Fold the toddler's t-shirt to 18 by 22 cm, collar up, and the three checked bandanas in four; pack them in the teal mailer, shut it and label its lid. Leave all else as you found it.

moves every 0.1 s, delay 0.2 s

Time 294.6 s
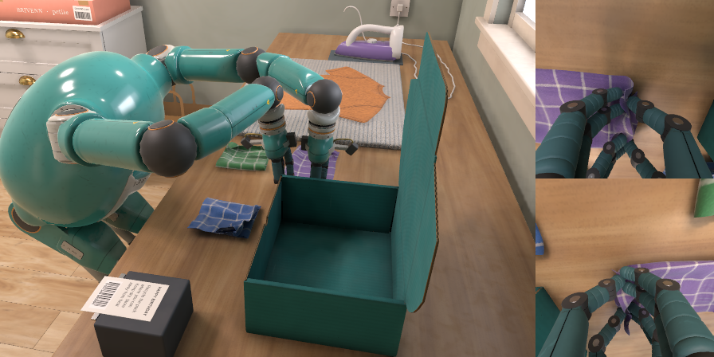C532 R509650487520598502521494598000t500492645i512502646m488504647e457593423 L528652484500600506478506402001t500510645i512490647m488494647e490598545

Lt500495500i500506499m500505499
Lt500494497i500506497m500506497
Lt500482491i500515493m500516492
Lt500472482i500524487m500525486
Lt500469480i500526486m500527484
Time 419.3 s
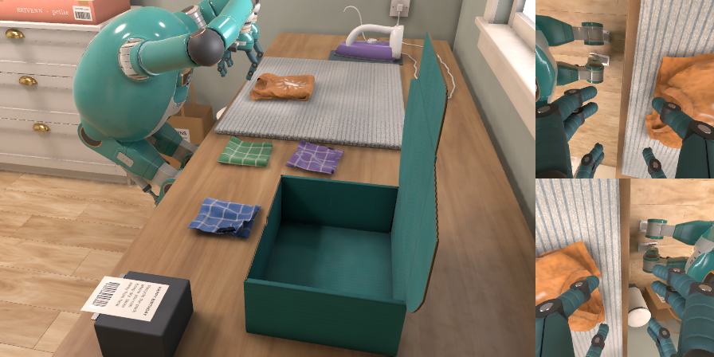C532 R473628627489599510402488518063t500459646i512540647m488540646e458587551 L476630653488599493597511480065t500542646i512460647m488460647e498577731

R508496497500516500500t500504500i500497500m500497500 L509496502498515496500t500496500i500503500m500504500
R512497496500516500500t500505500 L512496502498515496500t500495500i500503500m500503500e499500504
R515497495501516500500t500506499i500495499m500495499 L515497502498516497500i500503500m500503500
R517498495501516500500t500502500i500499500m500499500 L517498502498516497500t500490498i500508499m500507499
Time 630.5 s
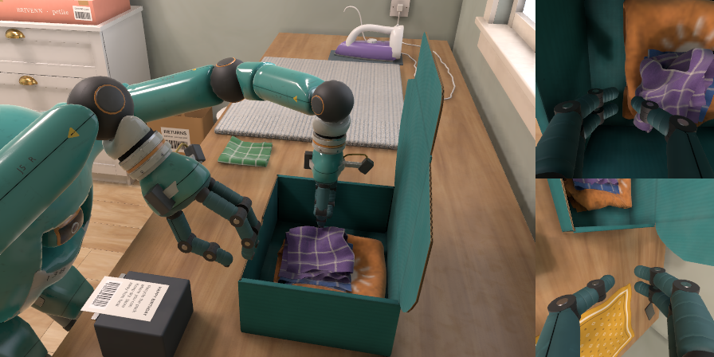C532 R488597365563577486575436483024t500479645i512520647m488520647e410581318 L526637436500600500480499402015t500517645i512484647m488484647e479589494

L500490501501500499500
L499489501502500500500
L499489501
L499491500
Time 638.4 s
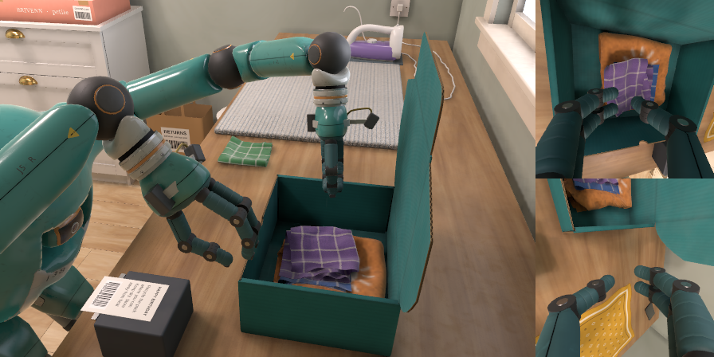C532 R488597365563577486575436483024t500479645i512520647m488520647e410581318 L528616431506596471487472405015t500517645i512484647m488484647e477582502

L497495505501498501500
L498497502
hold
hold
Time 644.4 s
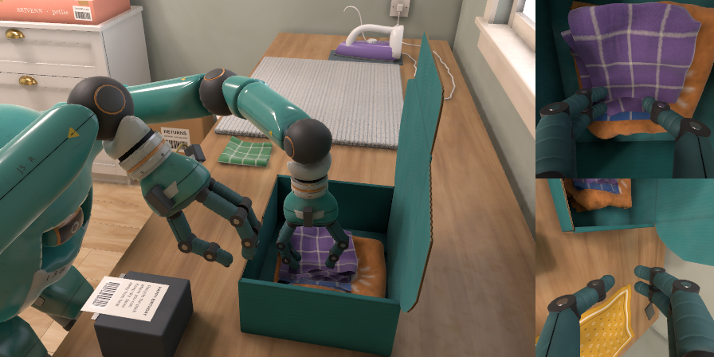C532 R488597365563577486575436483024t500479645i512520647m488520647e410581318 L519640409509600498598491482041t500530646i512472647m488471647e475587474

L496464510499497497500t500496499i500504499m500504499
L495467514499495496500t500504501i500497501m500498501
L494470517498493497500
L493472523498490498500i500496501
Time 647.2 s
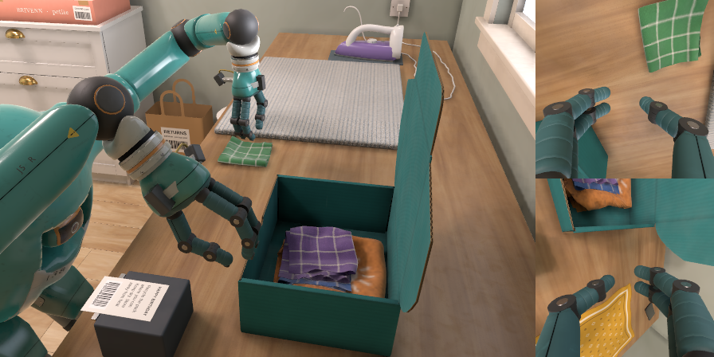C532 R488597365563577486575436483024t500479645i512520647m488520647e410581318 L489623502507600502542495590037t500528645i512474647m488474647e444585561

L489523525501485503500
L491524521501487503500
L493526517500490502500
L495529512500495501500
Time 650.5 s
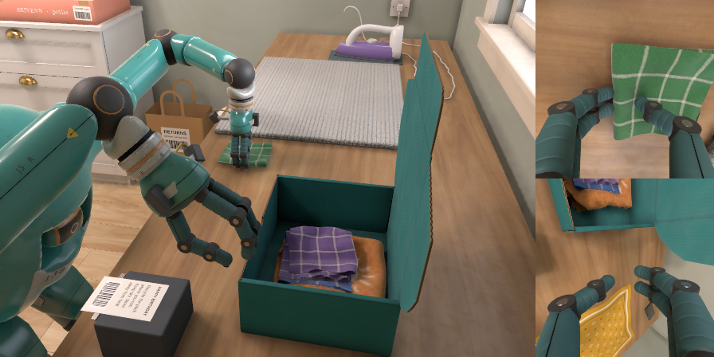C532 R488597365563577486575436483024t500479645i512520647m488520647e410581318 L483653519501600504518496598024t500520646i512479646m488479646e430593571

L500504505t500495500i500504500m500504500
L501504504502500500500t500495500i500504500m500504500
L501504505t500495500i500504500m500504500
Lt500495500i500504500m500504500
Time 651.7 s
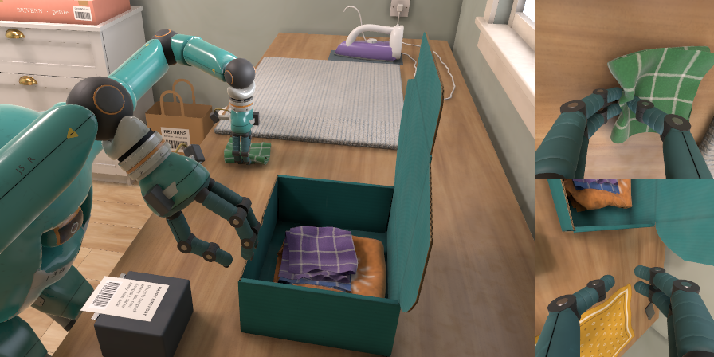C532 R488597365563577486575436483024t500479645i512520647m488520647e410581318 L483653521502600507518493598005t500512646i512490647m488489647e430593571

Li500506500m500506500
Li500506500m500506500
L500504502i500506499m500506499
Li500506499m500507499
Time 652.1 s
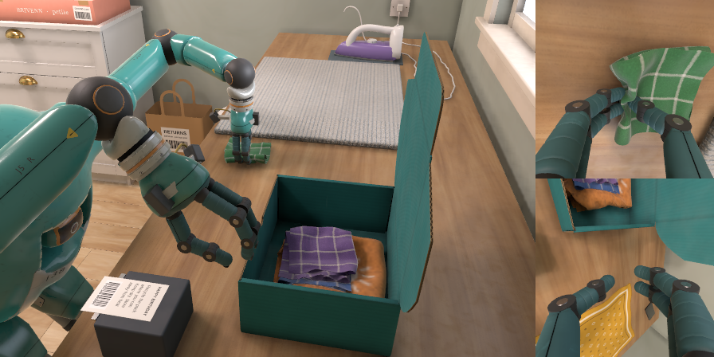C532 R488597365563577486575436483024t500479645i512520647m488520647e410581318 L483652521502600507518493598002t500513646i512494647m488493647e430593571

Lt500487494i500510495m500510495
Lt500476487i500518490m500518490
Lt500468480i500524485m500524485
Lt500469481m500522487
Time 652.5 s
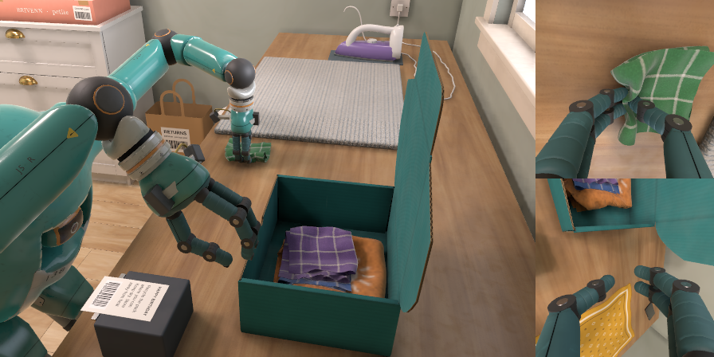C532 R488597365563577486575436483024t500479645i512520647m488520647e410581318 L483653522502600507518493598000t500512645i512497646m488497646e430593571

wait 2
L499501500501500500500
L499498500502500500500
L500494500504500500500
L501490500505500499500
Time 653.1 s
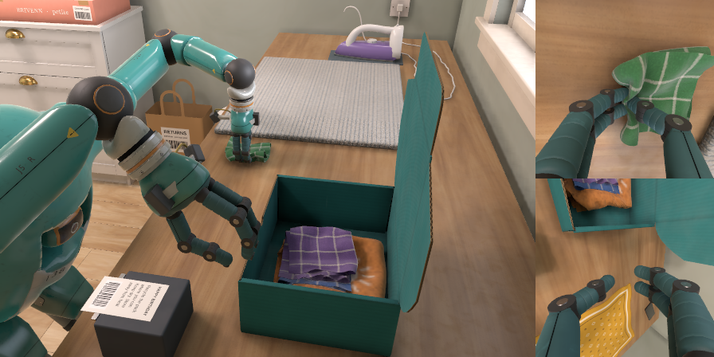C532 R488597365563577486575436483024t500479645i512520647m488520647e410581318 L483652522502600508518491598000t500511645i512498646m488497646e430593571

L501488500506500499500
L500487501507500499500i500522487
L500487501507500499500
L500487500508501499500
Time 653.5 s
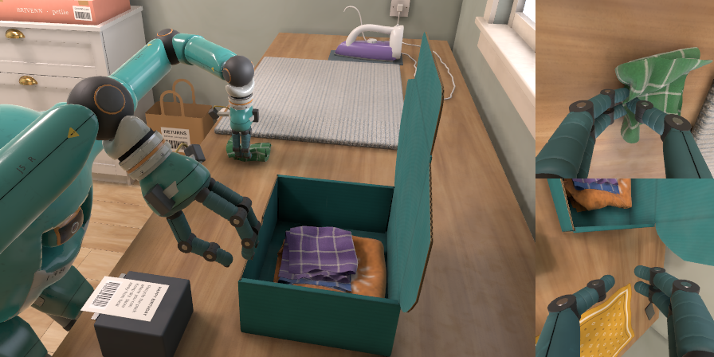C532 R488597365563577486575436483024t500479645i512520647m488520647e410581318 L484648522503599516518483597000t500510645i512498646m488497646e433592569

L500487500508501499500
L500487501508501498500
L500488502507500498500
L500489501507500499500
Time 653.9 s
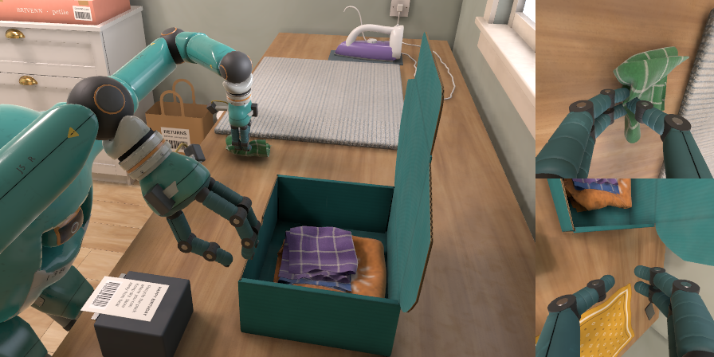C532 R488597365563577486575436483024t500479645i512520647m488520647e410581318 L484642522505596527518472594000t500510645i512498646m488497646e437591567

L500492501505501500500
L501495501504501500500
L500497501
L500499500
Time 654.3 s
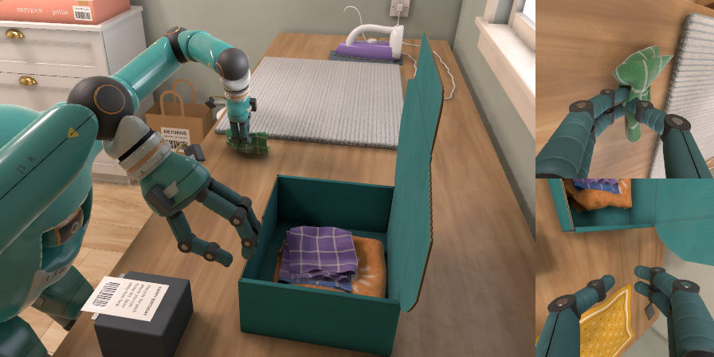C532 R488597365563577486575436483024t500479645i512520647m488520647e410581318 L484638523507593536519464591000t500510645i512498646m488497646e440590565

hold
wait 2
L500496500499502500500
L500492500499504500500
L500486499498507500500
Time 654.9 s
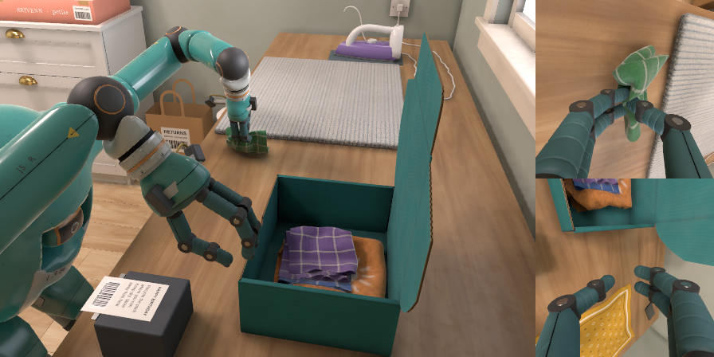C532 R488597365563577486575436483024t500479645i512520647m488520647e410581318 L484637523507593537519463591000t500510645i512498646m488497646e439590565

L501482498497509501500
L501481498497511501500t500471482
L502482497497512501500
L502483496498512501500
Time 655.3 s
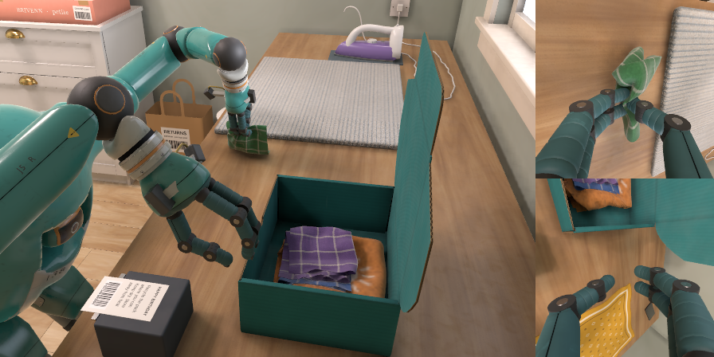C532 R488597365563577486575436483024t500479645i512520647m488520647e410581318 L484631523510594532529466589000t500510645i512498646m488497646e438589566

L502485495499512501500
L502487493500512500500
L501489492500512499500
L501490492501513499500
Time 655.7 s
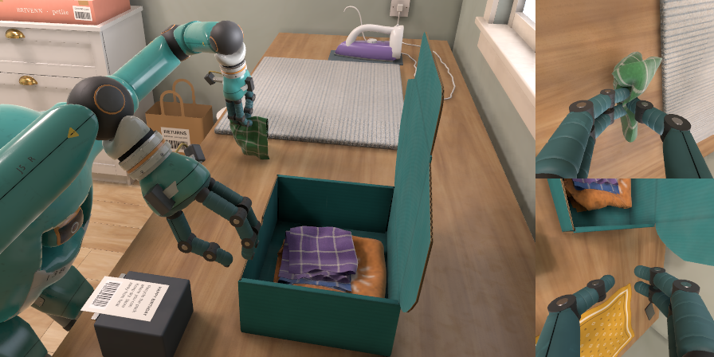C532 R488597365563577486575436483024t500479645i512520647m488520647e410581318 L485624521515595528546469583000t500510645i512498646m488497646e438588565

L502490491501513500500
L503491489501512500500
L503491488500512499500
L503491488500513499500
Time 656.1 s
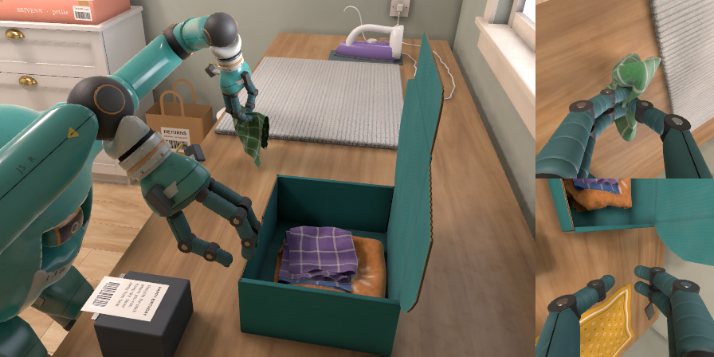C532 R488597365563577486575436483024t500479645i512520647m488520647e410581318 L486619517521595525560468573000t500510645i512498646m488497646e440587564

L502491488500513500500
L503491486501512500500
L503490486501512499500
L503489485501512498500
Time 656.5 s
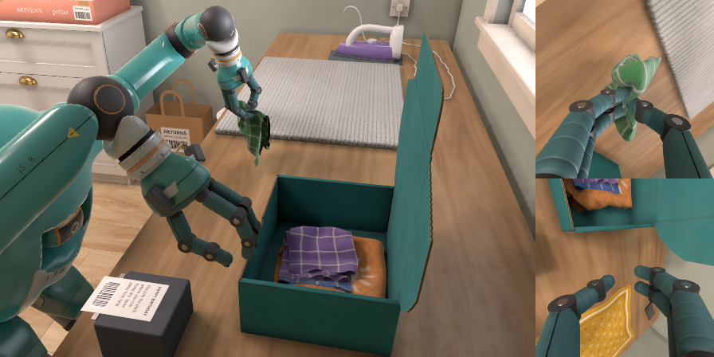C532 R488597365563577486575436483024t500479645i512520647m488520647e410581318 L487615511526594521573467560000t500510645i512498646m488497646e443586562

L504489484500512498500
L505488482501512498500e508493492
L505487480501512497500e508490490
L505486478501512497500
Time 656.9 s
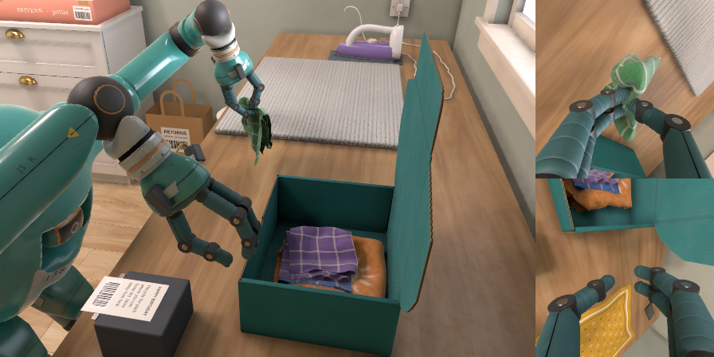C532 R488597365563577486575436483024t500479645i512520647m488520647e410581318 L489611504531593517582464545000t500510645i512498646m488497646e446583559

L505486478501512497500
L506486476501512497500
L506487475501511497500
L506488474501512497500
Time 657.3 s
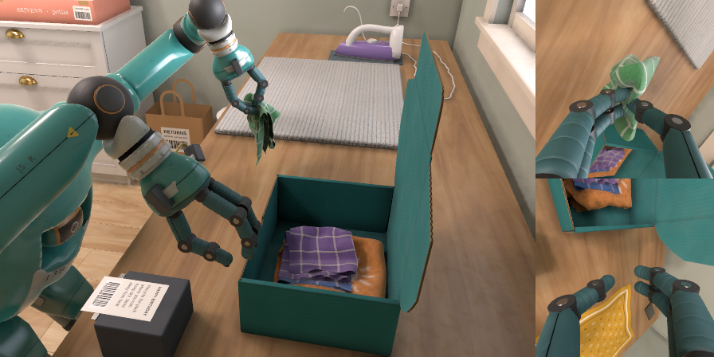C532 R488597365563577486575436483024t500479645i512520647m488520647e410581318 L491604494538592512587460529000t500510645i512498646m488497646e451579553

L506489474500512497500
L507491475500511497500
L507493476501509497500
L507494476500507497500e508492484
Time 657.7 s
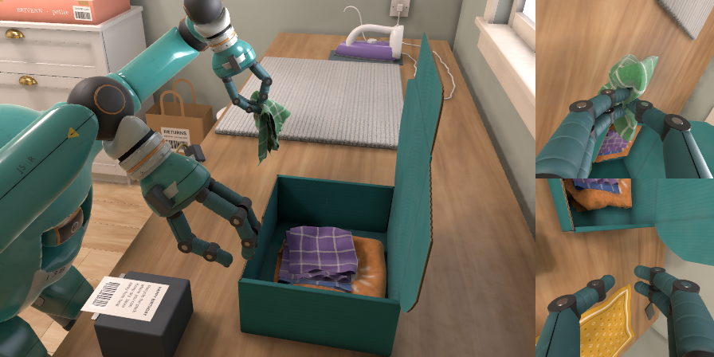C532 R488597365563577486575436483024t500479645i512520647m488520647e410581318 L494599483544590506589456513000t500510645i512498646m488497646e456577546

L507494475500506497500e507492485
L508494475500505496500
L508495474500505496500
L508495475500505497500
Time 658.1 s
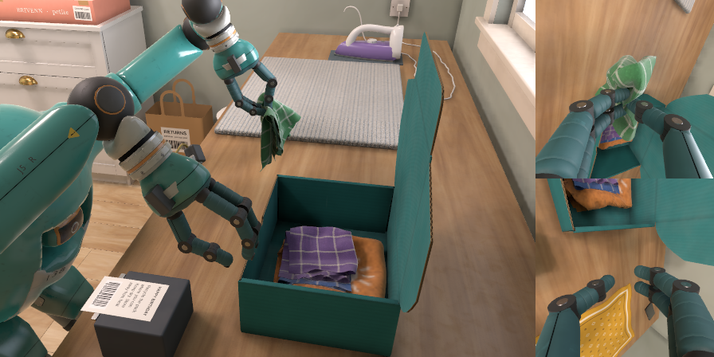C532 R488597365563577486575436483024t500479645i512520647m488520647e410581318 L497597472548588502588452504000t500510645i512498646m488497646e460573539

L508496475500506497500
L509497475499505496500
L509498475499505496500
L510499475500505497500
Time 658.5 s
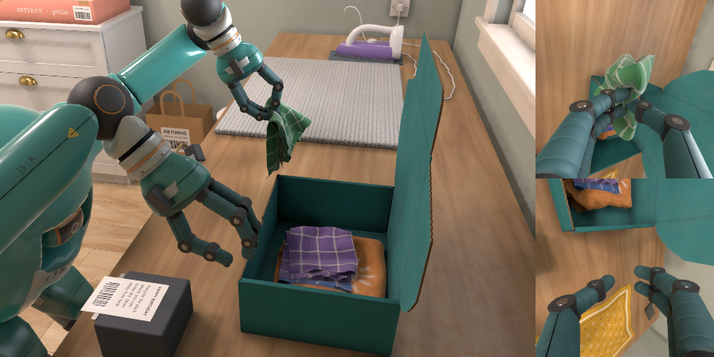C532 R488597365563577486575436483024t500479645i512520647m488520647e410581318 L501595461553585498585447497000t500510645i512498646m488497646e464572531

L510500475500504497500
L510500475500503497500
L510500475499503498500e505496481
L511501475499502498500
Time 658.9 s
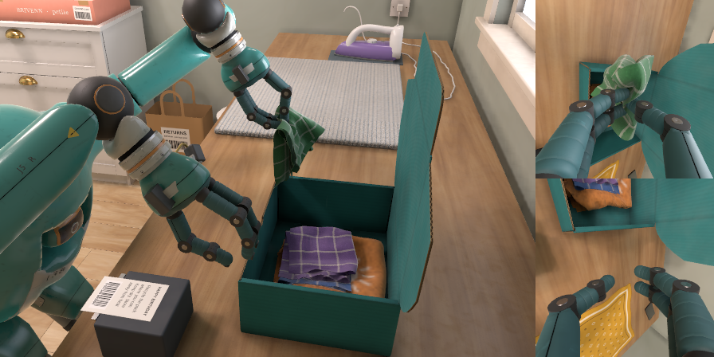C532 R488597365563577486575436483024t500479645i512520647m488520647e410581318 L505594450556582495582443492000t500510645i512498646m488497646e467571522

L511501475499502497500
L512502475500502497500
L513502475500503498500
L513502476499503498500
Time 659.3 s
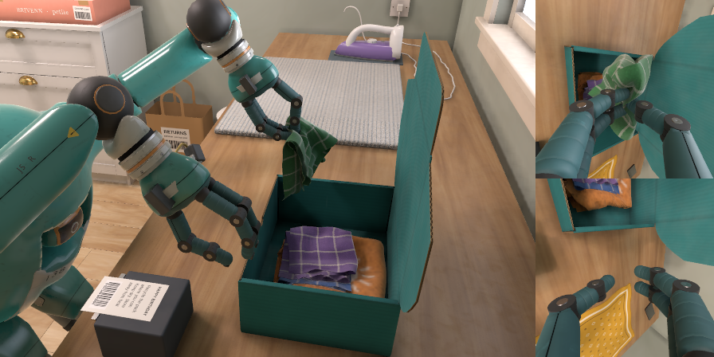C532 R488597365563577486575436483024t500479645i512520647m488520647e410581318 L510594439559580492580441489000t500510645i512498646m488497646e470570513

L514502478499502498500
L515502479500502497500
L515503480500502497500
L517505481
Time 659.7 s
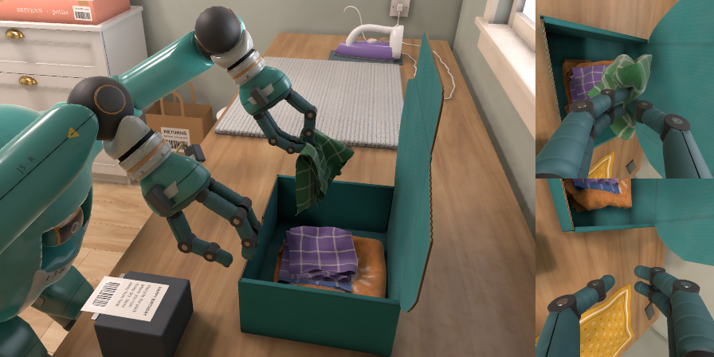C532 R488597365563577486575436483024t500479645i512520647m488520647e410581318 L516595428561579490578438487000t500510645i512498646m488497646e472571504

L519506482499501499500
L521508482499501499500
L521509483500501498500
L521511484500501498500
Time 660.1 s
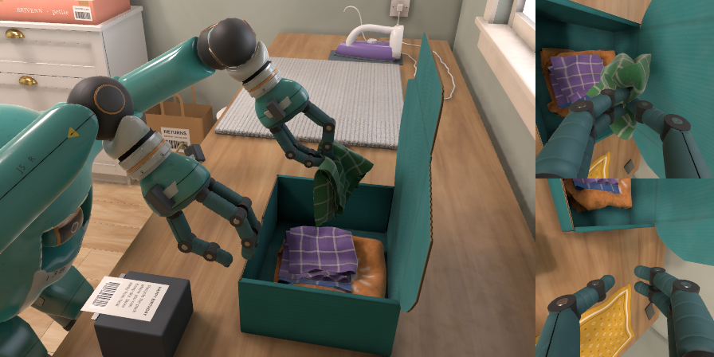C532 R488597365563577486575436483024t500479645i512520647m488520647e410581318 L524597420562577488576437486000t500510645i512498646m488497646e473574496

L520513487
L517515490499500499500
L514517493
L512519495
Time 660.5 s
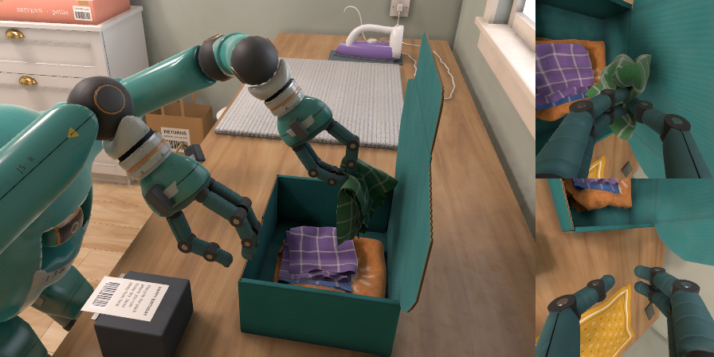C532 R488597365563577486575436483024t500479645i512520647m488520647e410581318 L533603414564576488575435485000t500510645i512498646m488497646e475578490

L510521496500500499500
L507518497
L504513499e501503501
L501507500
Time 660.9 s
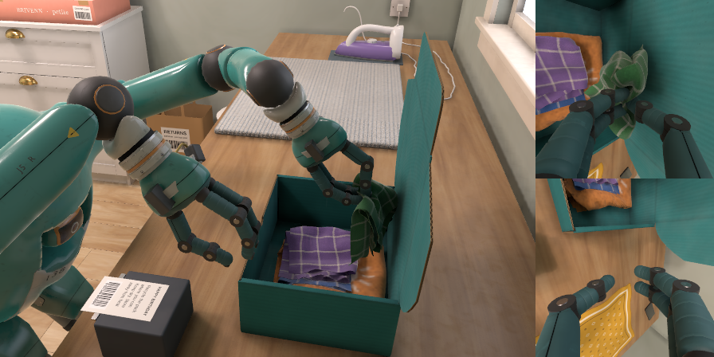C532 R488597365563577486575436483024t500479645i512520647m488520647e410581318 L538611411564575487574434485000t500510645i512498646m488497646e476582488

hold
hold
hold
hold
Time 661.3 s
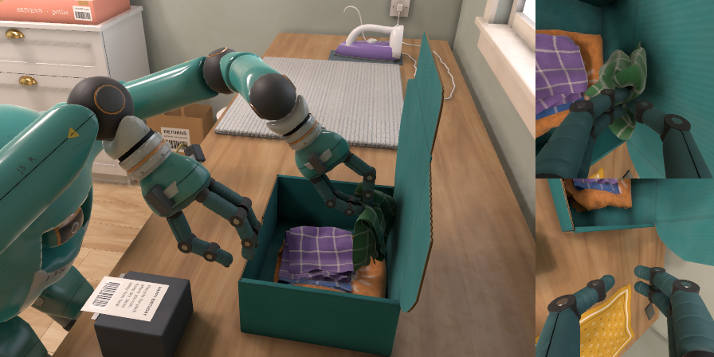C532 R488597365563577486575436483024t500479645i512520647m488520647e410581318 L538614411565575487574434485000t500510645i512498646m488497646e476582489

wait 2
L500501500
L499502500
L497504501
L496505501
L495506501
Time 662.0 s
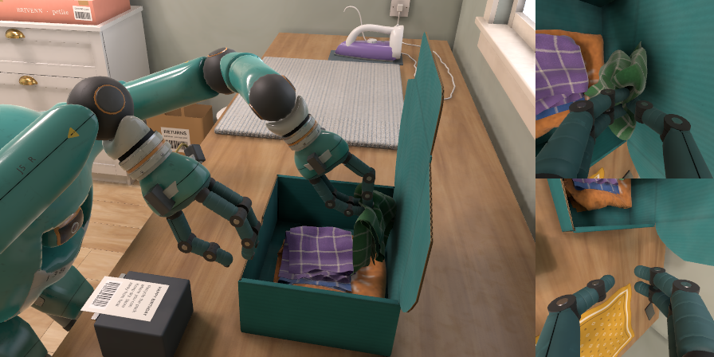C532 R488597365563577486575436483024t500479645i512520647m488520647e410581318 L538614411565575487574434485000t500510645i512498646m488497646e477582489

L495505501
L494504501500500501500
L494504502
L493504502
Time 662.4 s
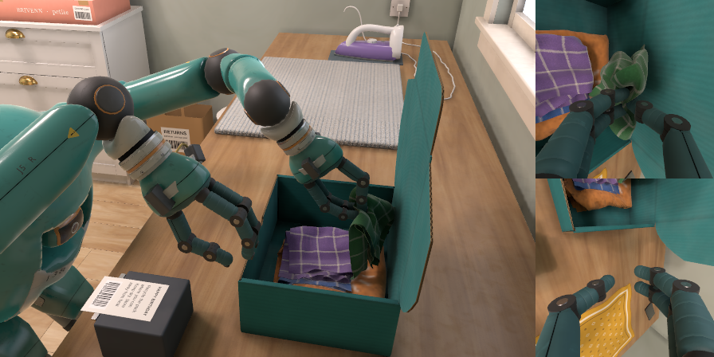C532 R488597365563577486575436483024t500479645i512520647m488520647e410581318 L536617412564576487574435485000t500510645i512498646m488497646e477583491

L493504502
L493503501501500501500
L493502501
L494501500
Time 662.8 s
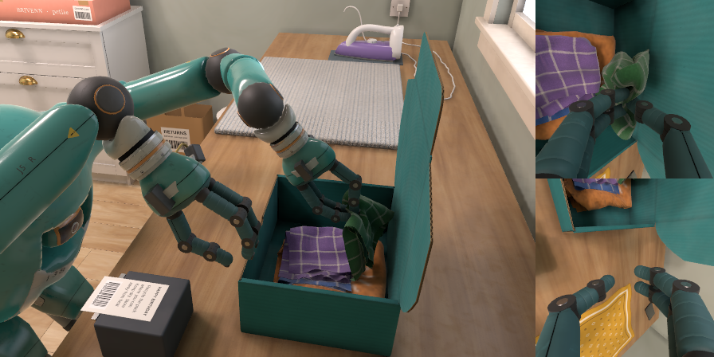C532 R488597365563577486575436483024t500479645i512520647m488520647e410581318 L533618413563576488575435485000t500510645i512498646m488497646e477583492

L496501501
hold
hold
hold
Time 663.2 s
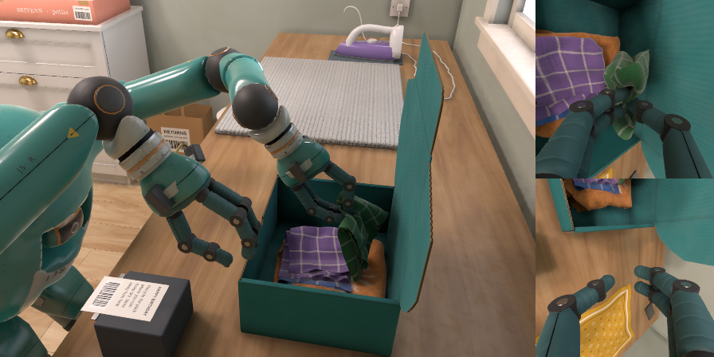C532 R488597365563577486575436483024t500479645i512520647m488520647e410581318 L531619413563576488575436485000t500510645i512498646m488497646e477583493

L498501500
L497503501500500501500
L495504501500500502500
L494505501
L492507502501501502500
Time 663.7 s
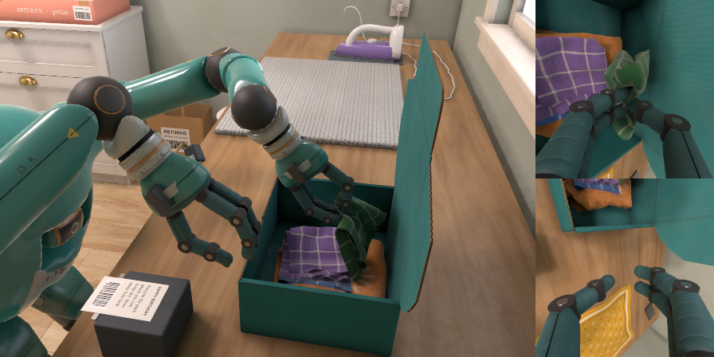C532 R488597365563577486575436483024t500479645i512520647m488520647e410581318 L529620413562577488576437485000t500510645i512498646m488497646e477583493

L492508502501500502500
L493508501500500503500
L493508501500500503500
L493508501501500503500
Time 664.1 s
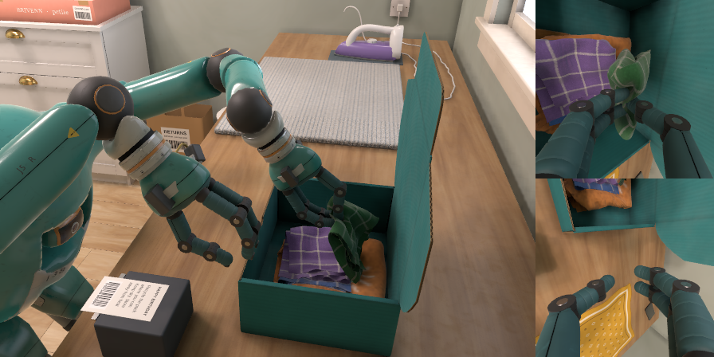C532 R488597365563577486575436483024t500479645i512520647m488520647e410581318 L526623414560579488578439485000t500510645i512498646m488497646e478584494

L493508501501500504500
L494508501501500504500
L494508502501500504500
L494509501501500504500
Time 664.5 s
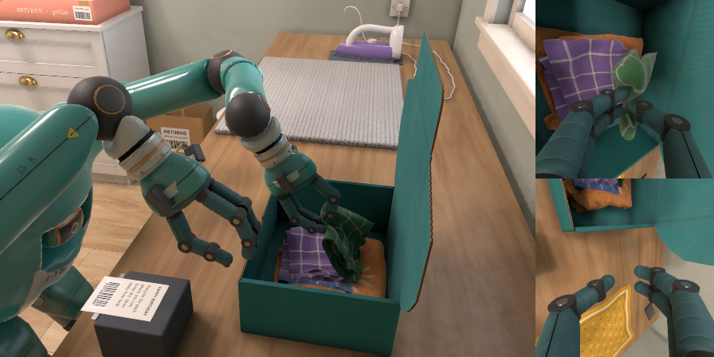C532 R488597365563577486575436483024t500479645i512520647m488520647e410581318 L523627414555583489581444484000t500510645i512498646m488497646e478586495

L494509501501500504500
L495509501501500505500
L495509501501501506500
L495509501501501506500
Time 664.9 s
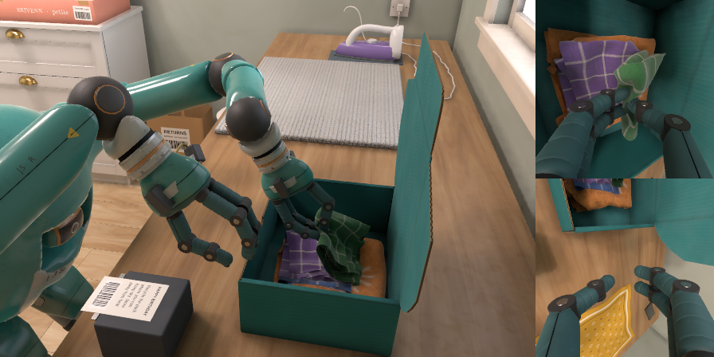C532 R488597365563577486575436483024t500479645i512520647m488520647e410581318 L520631415550586491585449483000t500510645i512498646m488497646e478587494

L495509501501500506500
L495510501501500507500
L495510501501500508500
L496510501502500508500
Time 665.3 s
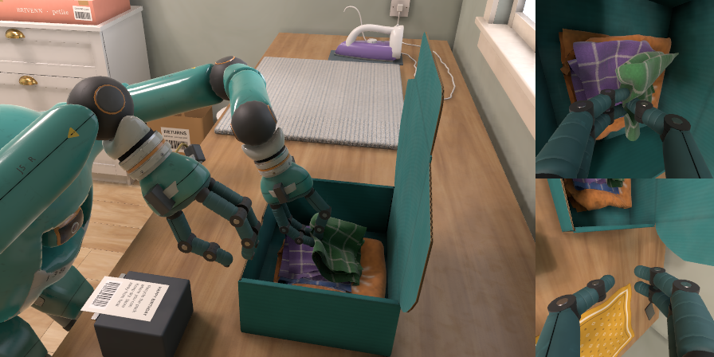C532 R488597365563577486575436483024t500479645i512520647m488520647e410581318 L518635416541591492589458482000t500510645i512498646m488497646e479589494

L496509500502500507500
L497509500501500507500
L497509501501500507500
L498507501501500505500
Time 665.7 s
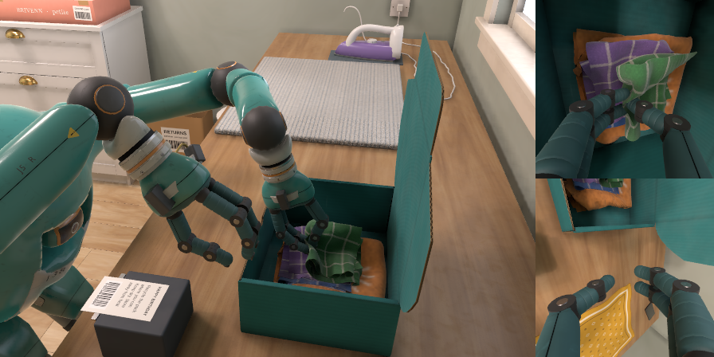C532 R488597365563577486575436483024t500479645i512520647m488520647e410581318 L516639416531595494593468481000t500510645i512498646m488497646e480591492

L498504500501500503500
L499502500
L500501500500500501500
hold
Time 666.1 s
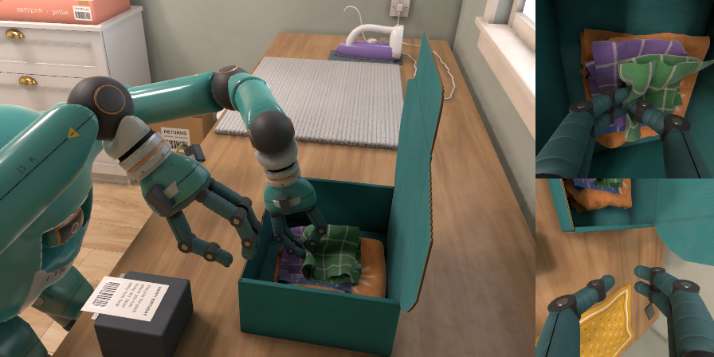C532 R488597365563577486575436483024t500479645i512520647m488520647e410581318 L515642416526597495595474481000t500510645i512498646m488497646e480593491

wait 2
Lt500479489i500514492m500514492
Lt500494497i500498498m500499498
Lt500505501i500488501m500489501
Lt500507501i500486501m500487501
Lt500509501i500487501m500488501
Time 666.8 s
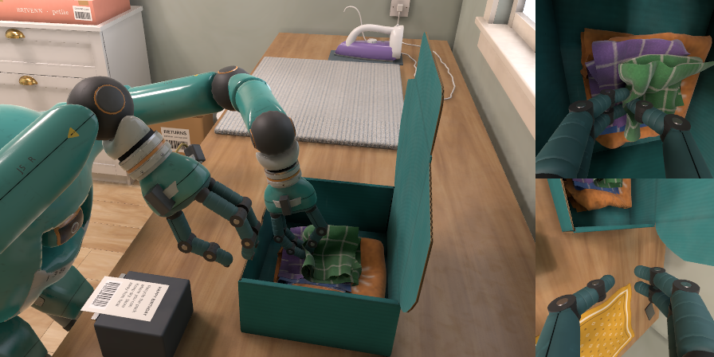C532 R488597365563577486575436483024t500479645i512520647m488520647e410581318 L515642416525597495595474481000t500510644i512496645m488495645e480593491

Lt500505501i500494501m500494501
Lt500501500i500499500m500499500
hold
hold
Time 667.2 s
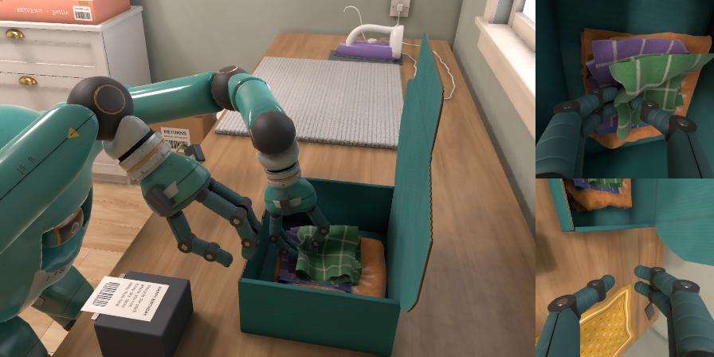C532 R488597365563577486575436483024t500479645i512520647m488520647e410581318 L515642416525597495595474481016t500517645i512484647m488484647e480593491

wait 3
L500500500500500501500
L499499500501500503500
L499499500501500506500
L499498500501500507500
L499498501502500508500
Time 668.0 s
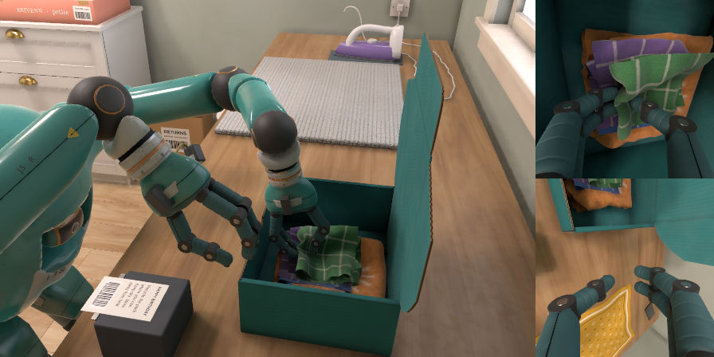C532 R488597365563577486575436483024t500479645i512520647m488520647e410581318 L515641416522597496596477481015t500517645i512484646m488484647e480593490

L498497501502500509500
L496497500501500509500
L496496500501501509500
L495495501502501509500
